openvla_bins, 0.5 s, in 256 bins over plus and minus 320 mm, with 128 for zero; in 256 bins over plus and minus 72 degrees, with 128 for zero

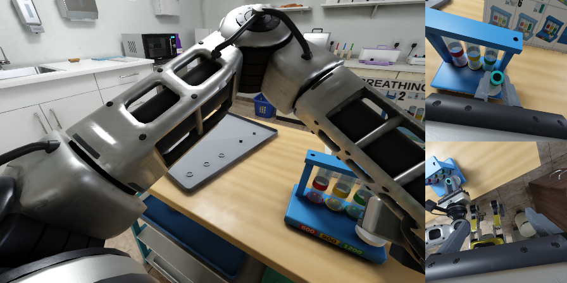R 355 33 26, 0 85 52, 70 37 -60, 110. L 299 131 313, 40 19 90, 86 27 -44, 22. Base. Head 46 32. Camera 379, 0 -85 -53

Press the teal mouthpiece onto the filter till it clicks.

128 128 128 128 128 128 255 128 132 131 128 128 128 29 128 128 128 128 128
